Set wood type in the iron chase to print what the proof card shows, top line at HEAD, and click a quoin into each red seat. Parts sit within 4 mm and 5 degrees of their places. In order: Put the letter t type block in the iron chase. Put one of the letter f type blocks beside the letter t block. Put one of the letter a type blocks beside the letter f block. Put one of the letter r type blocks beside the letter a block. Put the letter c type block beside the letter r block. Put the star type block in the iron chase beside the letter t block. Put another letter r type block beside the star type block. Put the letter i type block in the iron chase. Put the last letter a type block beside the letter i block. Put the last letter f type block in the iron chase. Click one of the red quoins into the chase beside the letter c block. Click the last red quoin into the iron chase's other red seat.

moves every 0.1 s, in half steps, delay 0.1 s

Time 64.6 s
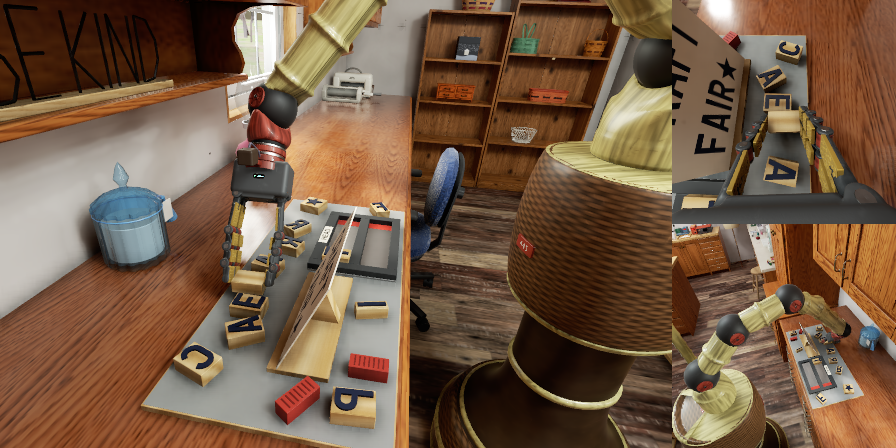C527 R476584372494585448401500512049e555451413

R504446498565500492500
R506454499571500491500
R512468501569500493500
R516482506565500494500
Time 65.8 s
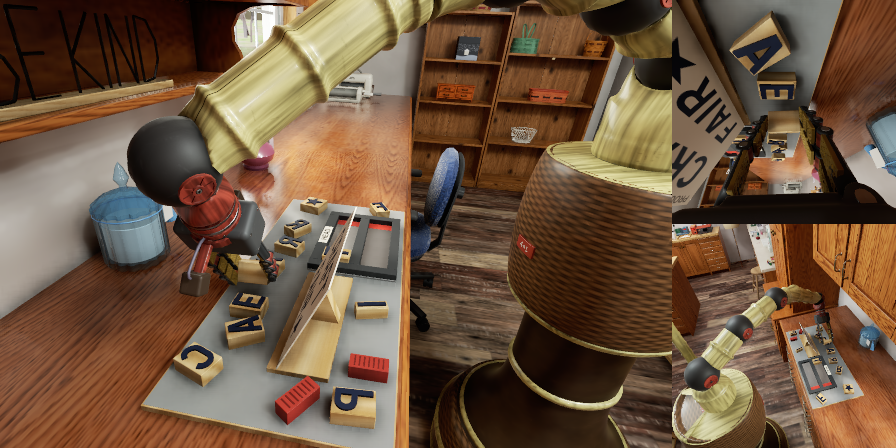C527 R476586371508580560401500512049e554479371

hold
hold
hold
hold
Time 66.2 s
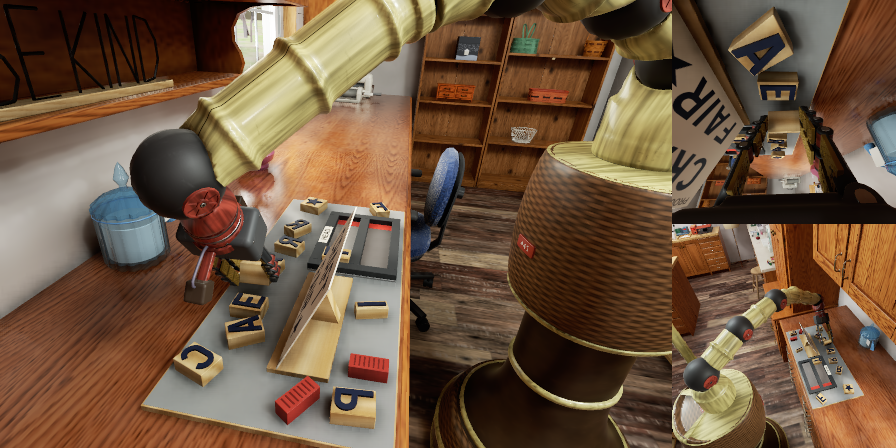C527 R476586371507579561401500511049e554480371

hold
R500496502
hold
hold
hold
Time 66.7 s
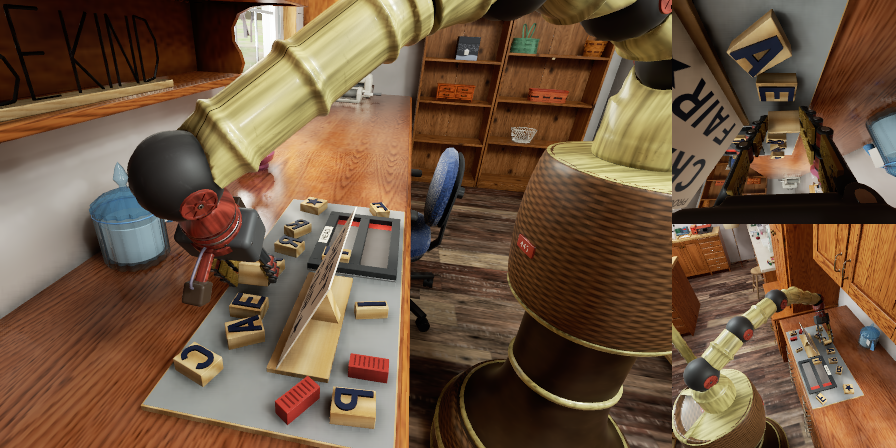C527 R475586371507579561401500511049e554480371

R504500502
R504504502
R504508502
R502508502
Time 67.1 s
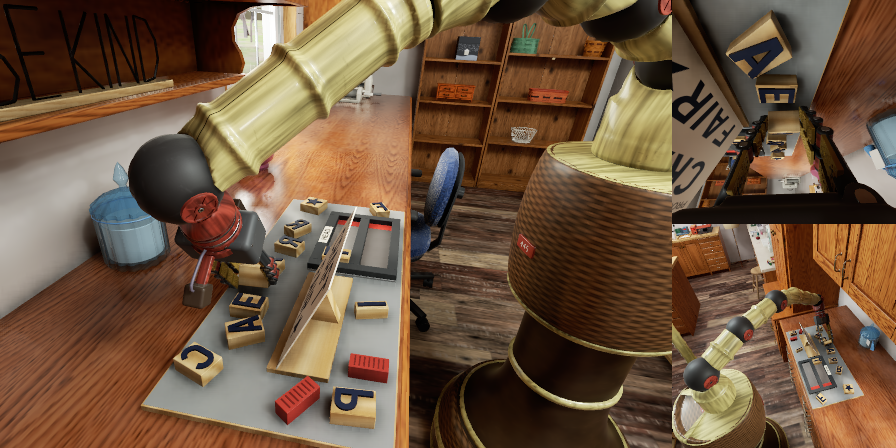C527 R476587371507579561401500511049e554481371

R504508502
R504508504500502500513
hold
hold
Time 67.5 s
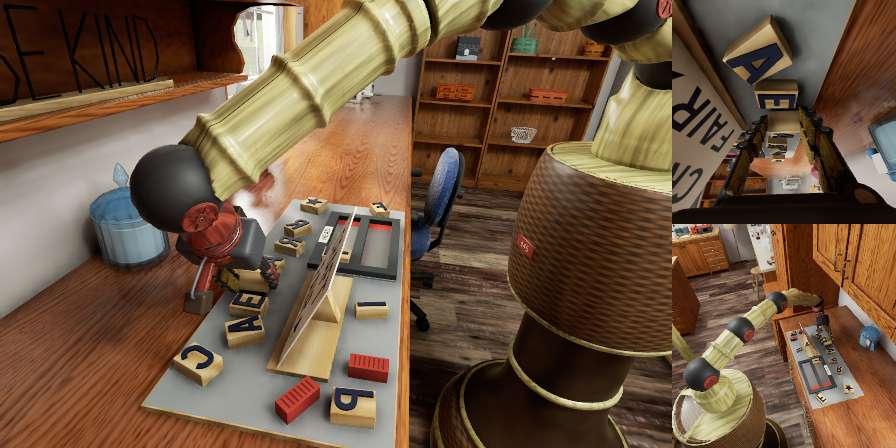C527 R476589371508579561401500512049e554483371

hold
hold
hold
hold
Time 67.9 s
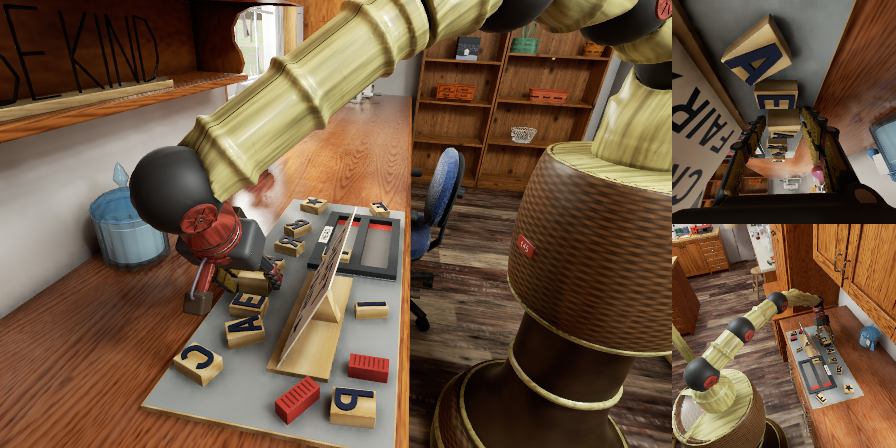C527 R476590371508579561401500512062e553483371

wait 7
R504496502
hold
hold
hold
R502482496
R503468492
R501454486
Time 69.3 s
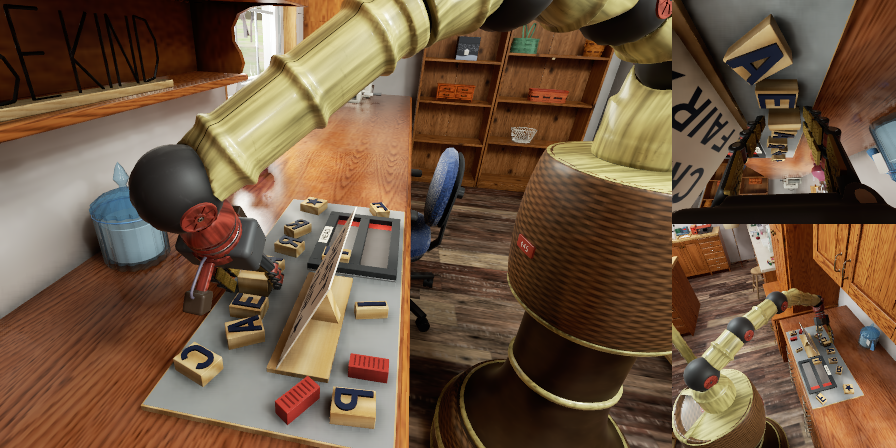C527 R476587370508579561401500512062e554482370

R503454486
R501458486
R501464488
R501476494
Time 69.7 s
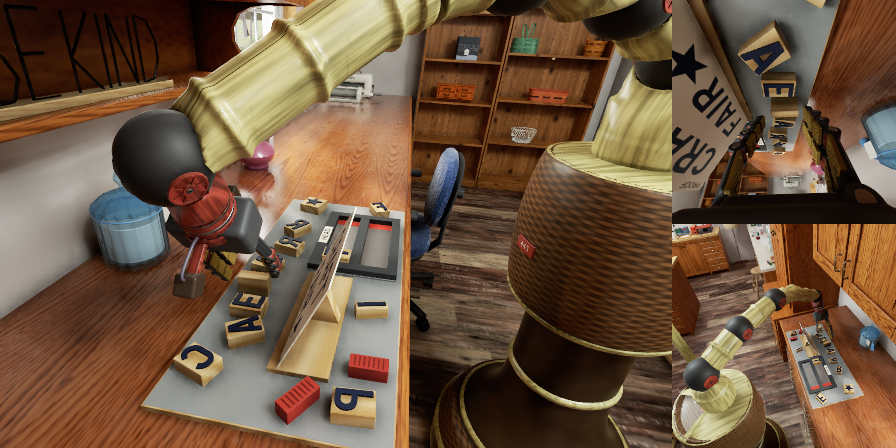C527 R476580367508579561401500512062e555479369

hold
hold
hold
hold
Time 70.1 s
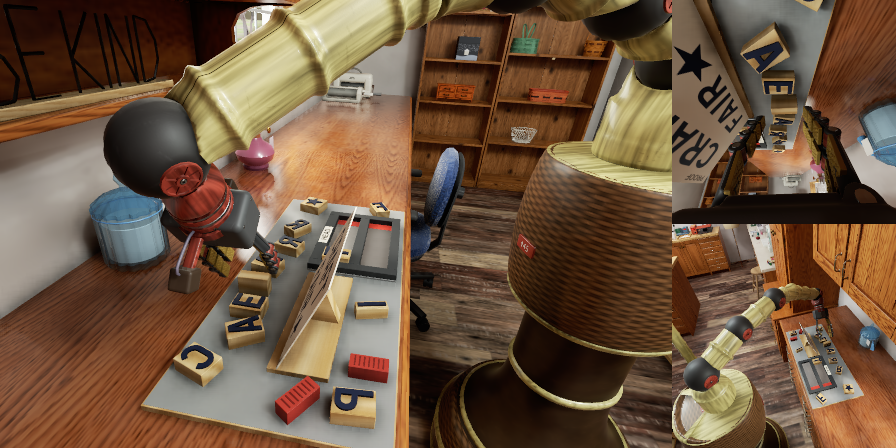C527 R475578367508579561401500512062e555478369

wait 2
R503488506488500501500
R503482510474500502500
R504478522457500504500
R507486529445500503500
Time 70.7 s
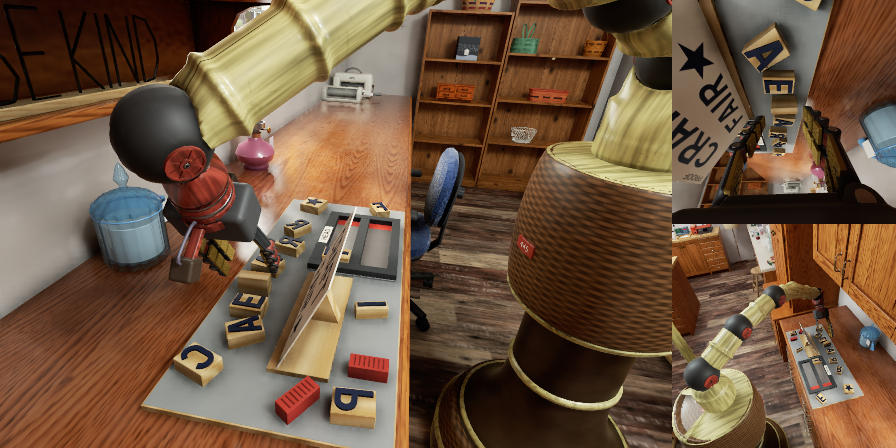C527 R475577368507585552401501512062e556466375

R505492533437502504500
R503496528435502504500
R505500527435502506500
R506498525435502506500
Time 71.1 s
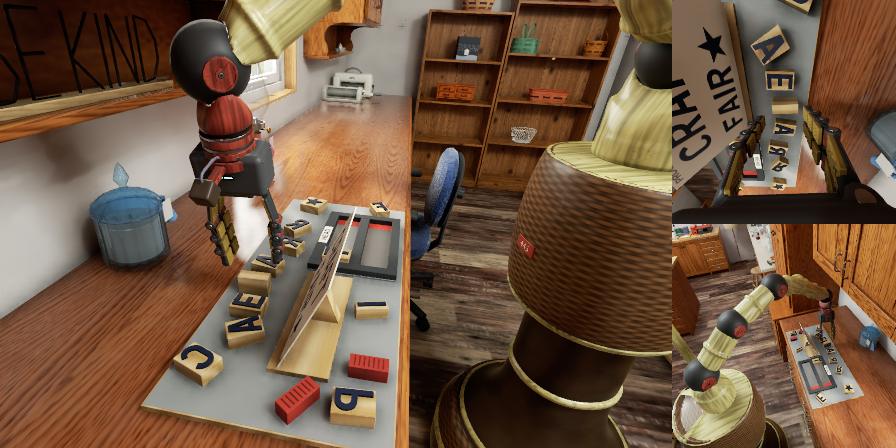C527 R476576373504599513401503512062e558448393

R503498526437502508500
R503500528437502508500
R503506528437502510500
R503510528439502510500
